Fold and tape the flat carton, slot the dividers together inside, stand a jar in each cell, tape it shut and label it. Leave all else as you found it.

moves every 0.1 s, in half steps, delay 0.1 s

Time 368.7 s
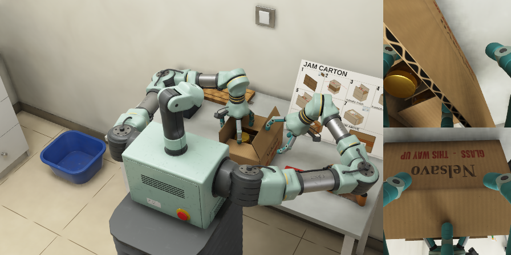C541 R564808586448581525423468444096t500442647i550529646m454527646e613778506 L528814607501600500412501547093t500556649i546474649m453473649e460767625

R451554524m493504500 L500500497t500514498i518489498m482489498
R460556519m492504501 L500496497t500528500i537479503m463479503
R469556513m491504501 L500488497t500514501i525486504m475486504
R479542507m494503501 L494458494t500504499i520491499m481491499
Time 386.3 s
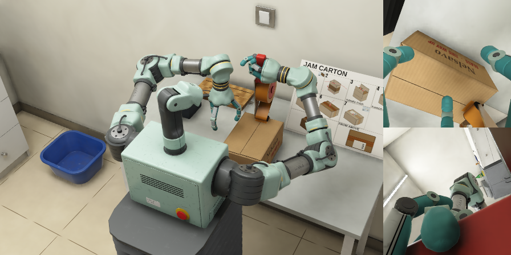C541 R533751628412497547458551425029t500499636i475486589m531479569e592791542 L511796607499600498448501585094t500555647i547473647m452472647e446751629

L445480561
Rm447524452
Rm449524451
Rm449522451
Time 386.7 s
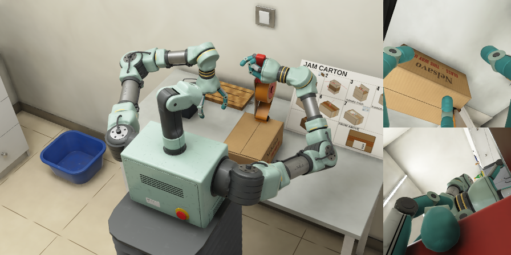C541 R533751628412498547459551425029t500499636i475486589m531479569e592791542 L500792619499600498448501585094t500555647i547473647m452472647e433747629

hold
Rm447524452
Rm449524451
Rm449522451 L501498499
Rt500501500 L503498500
Rm447524452
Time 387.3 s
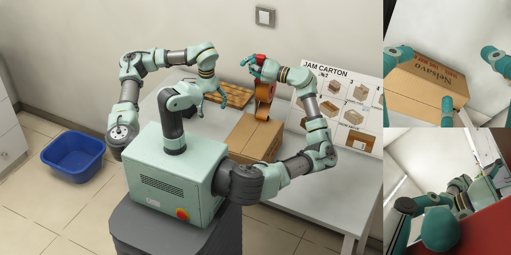C541 R533751628412498547458551425029t500499636i475486589m531479569e592791542 L500792619499600499448501585094t500555647i547473647m452472647e433747629

Rm449524451
Rm449522451
hold
Rm447524452
Rm449524451 L500498497
Rm449522451 B499500500
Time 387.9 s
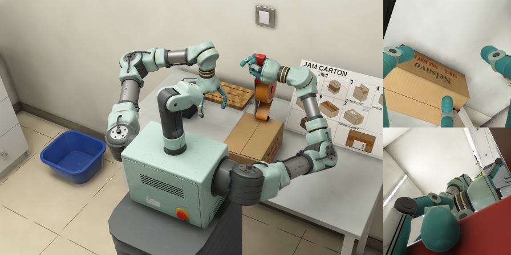C541 R533751628412498547458551425028t500500636i475486589m531479569e592791542 L500792619499600499448501585094t500555647i547473647m452472647e433747629

Rt500499501 B493500500
Rt500499500m447524452 B480500500
Rm449524451 B465499500
Rm449522451 B451499500
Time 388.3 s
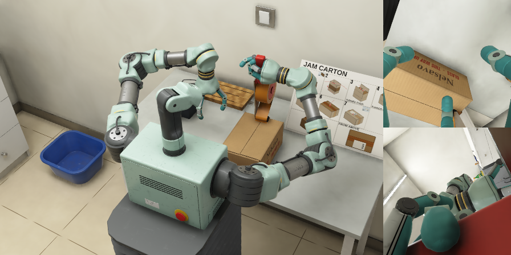C541 R532751625412498547459552425029t500500636i475486589m531479569e591790539 L499793616498600498448501585094t500555647i547473647m452472647e432747627

B442499501
R496510493497500506500m447524452 B436499501
Rm449524451 B436499501
Rm449522451 B439499500
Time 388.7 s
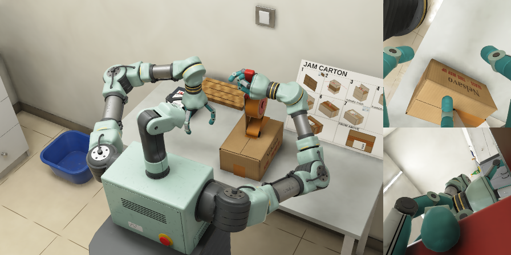C541 R519751601412499547460552425029t500499636i475486589m531479569e581791519 L486792593499600499448500585094t500555647i547473647m452472647e421747607

B446499500
Rm447524452 B456499500
R503510506m449524451 B470500500
Rm449522451 B485500500
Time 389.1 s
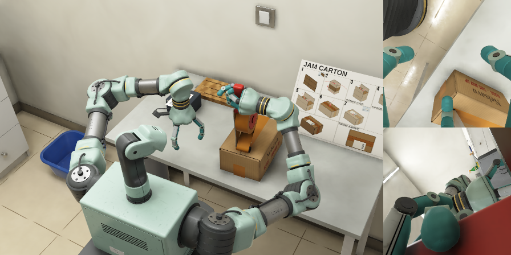C541 R509751583412499547460552425029t500499636i475486589m531479569e570791499 L477792574499600499448500585094t500555647i547473647m452472647e411747587

Rt500501500 L503502506
Rm447524452
Rm449524451
Rm449522451
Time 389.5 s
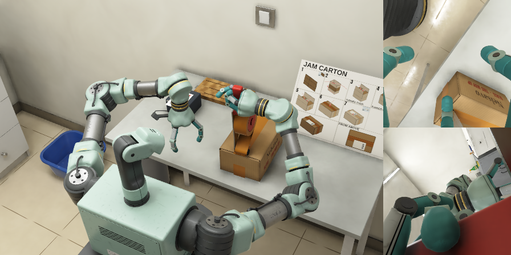C541 R509751582412499547459550424028t500500636i475486589m531479569e568790496 L477793574499600498448501585094t500555647i547473647m452472647e409747583

hold
Rm447524452
Rm449524451
Rm449522451
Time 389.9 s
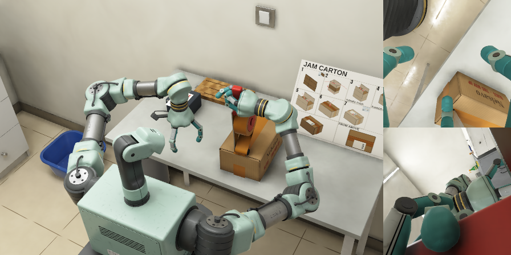C541 R509751582412499547459551424028t500500636i475486589m531479569e568790496 L476792573499600499448500585094t500555647i547473647m452472647e409747583

Rt500499501
Rt500499500m447524452
Rm449524451
Rm449522451
hold
R495500489504500496500m447524452
R477508459519500488500m449524451
R460518427537498481500m449522451
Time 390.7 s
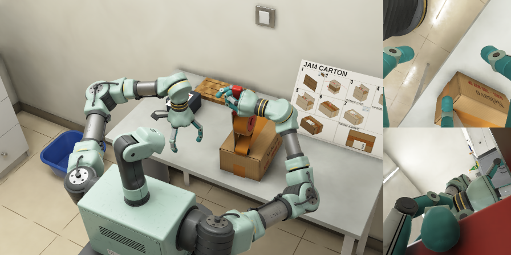C541 R509752581412499547460551424029t500499636i475486589m531479569e568790496 L476792573499600499448501585094t500555647i547473647m452472647e409747583

R447526401550498477500
R440534391556498474500m447524452
R439542390556498474500m449524451
R441550393556496474500m449522451
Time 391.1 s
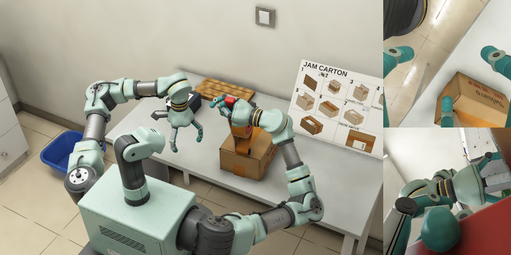C541 R502754569411500546467570437029t500499636i475486589m531479569e571796488 L476792573499600499448501585094t500555647i547473647m452472647e409747583

R443560397553496474500t500501500
R445566400553496474500m447524452
R447570401551496473500m448524451
R451566406546498475500m449522451
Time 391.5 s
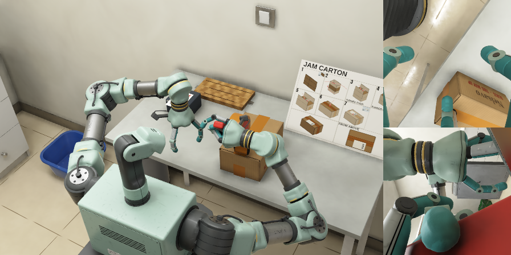C541 R494763553411500545479589460028t500500636i475486589m531479569e572806478 L476792573499600499448501585094t500555647i547473647m452472647e409747583

R458546419533498482500
R467526434m447524452
R475520454510498493500m448524451
R484524471509498495500m449522451
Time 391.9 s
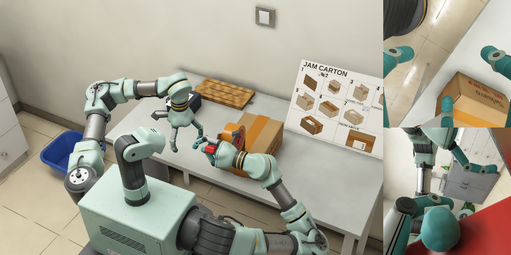C541 R487772540411499545489597479028t500500636i475486589m531479569e572813467 L476792573499600499448501585094t500555647i547473647m452472647e409747583

R489532486510498493500t500499501
R494536497513498490500t500499500m447524452
R498538504516500488500m448524451
R500534508516500488500m449522451
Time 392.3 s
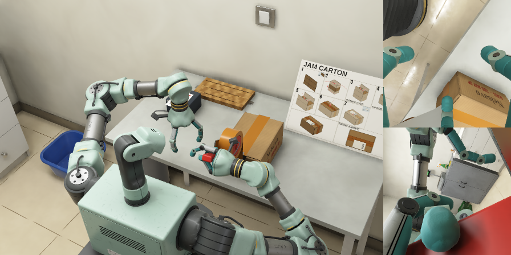C541 R485777537410499544490598483028t500500637i475486589m531479569e571816463 L476792573499600499448501585094t500555647i547473647m452472647e409747583

hold
R504510510m447524452
Rm449524451
Rm449522451
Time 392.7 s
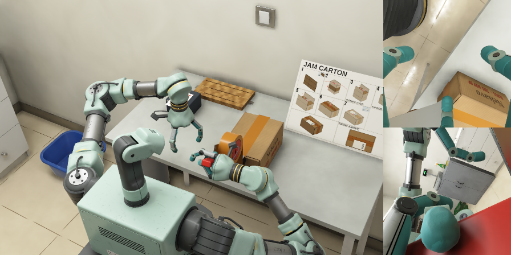C541 R485782537411500545492598484029t500499636i475486589m531479568e570819461 L476792573499600499448500585094t500555647i547473647m452472647e409747583

hold
Rm447524452
R503498506m449524451
R504510507516496490500t500501500m449522451
R504524507t500501499
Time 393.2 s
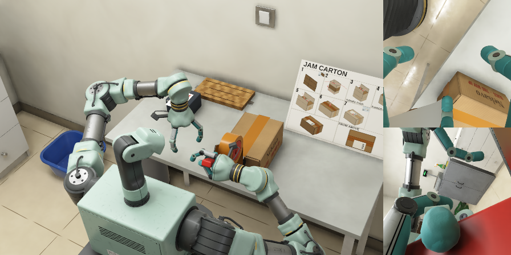C541 R485782537411500545491598484029t500499636i475486589m531479568e570819461 L476792573499600499448500585094t500555647i547473647m452472647e409747583

R504534507m447524452
R501538504513496490500m449524451
R501540501t500501498m449522451
R504530507507496493500t500499501
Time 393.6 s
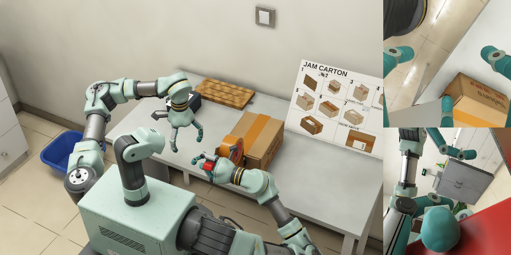C541 R485787538410499544492599486029t500500635i475486589m531479568e568821458 L476792573499600499448501585094t500555647i547473647m452472647e409747583

R516494529493496501500m447524452
R527456551477496511500m449524451
R537426570464496518500m449522451
R541412577459498520500
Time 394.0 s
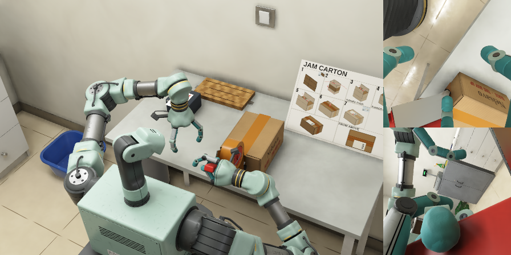C541 R487789540410499544489597480029t500499636i475486589m531479568e568822459 L476792573499600499448500585094t500555647i547473647m452472647e409747583

R542406579457498522500m447524452
R535412563464498518500m449524451
R511436520483498508500m449522451
R488462473503496494500e507490507
